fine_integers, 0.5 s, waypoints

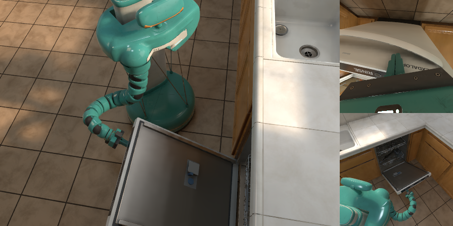R 382 -430 472, 78 50 -38, -62 69 -36, 0. Camera 1096 -596 1925, -45 28 -85, 57 82 -4
38225,-43002,47174,-9190,17396,1122,19

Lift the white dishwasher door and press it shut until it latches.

43547,-37770,58565,-9953,15867,912,500
